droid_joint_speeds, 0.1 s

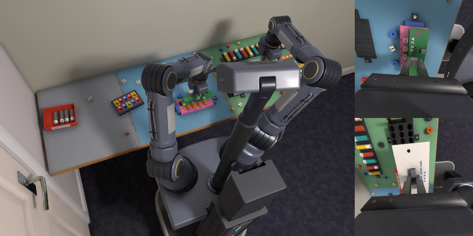R joints 45 3 31 97 -22 76 -100, 372 -382 197, 0 0 -100, -100 0 0, 13. L joints -39 40 6 97 -21 59 -33, 375 -64 87, 0 0 -100, -100 0 0, 18. Torso joints 429. Base. Camera -326 335 1202, 47 -21 -86, -35 -94 4

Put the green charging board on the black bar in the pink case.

[0.00, 0.00, 0.00, 0.00, 0.00, 0.00, 0.00, 1.00, 0.04, 0.07, -0.01, -0.08, -0.01, 0.00, -0.05, 0.91, 0.000, 0.000, 0.000, 0.00]
